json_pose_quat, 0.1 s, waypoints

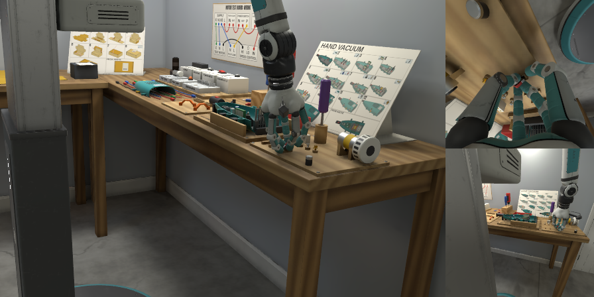R 468 -310 879, 20 1 -98, -4 100 0, 5, tips 0 -11 148, 28 -9 146, 2 8 146, -10 7 149, -27 -9 147. Base. Camera -221 -1229 1179, 46 84 -27, 88 -47 4
{"arm": {"position": [0.468, -0.310, 0.879], "rotation": [0.101, -0.022, 0.995, 0.002], "gripper": 0.005, "thumb": [0.000, -0.011, 0.148], "index": [0.028, -0.009, 0.146], "middle": [0.002, 0.008, 0.146], "ring": [-0.010, 0.007, 0.149], "little": [-0.027, -0.009, 0.147]}, "base": [0.000, 0.000, 0.000]}

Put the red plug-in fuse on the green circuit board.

{"arm": {"position": [0.468, -0.310, 0.876], "rotation": [0.093, -0.022, 0.995, 0.000], "gripper": 0.000, "thumb": [0.000, -0.004, 0.145], "middle": [0.004, 0.008, 0.147], "ring": [-0.004, 0.005, 0.146], "little": [-0.028, -0.009, 0.146]}, "base": [0.000, -0.001, 0.000]}
